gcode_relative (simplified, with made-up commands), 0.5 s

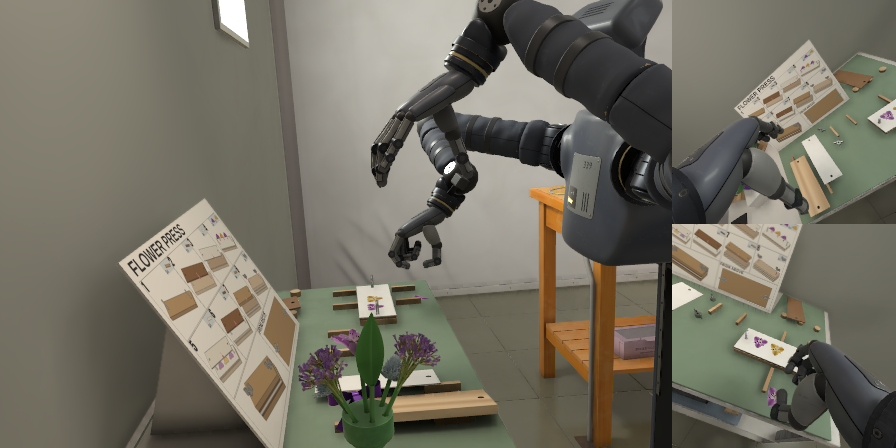R 441 -38 72, 3 31 -95, 100 -2 2, 14, tips 17 27 106, 17 67 107, 6 43 74, -10 40 66, -21 39 59. L 456 301 321, 0 0 -100, -100 0 0, 96, tips 15 12 123, 21 -106 124, 4 -106 125, -13 -107 122, -28 -104 102. Base. Camera 546 1054 423, 5 -98 -21, -100 -3 -8

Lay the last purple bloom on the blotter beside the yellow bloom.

T1 G91 G1 X-0.6 Y-1.8 Z-9.2 A-7.6 B1.2 C-3.9 S29.4
T1 M100 (thumb) -1.0 -10.9 2.0
T1 M100 (index) -1.0 10.8 0.1
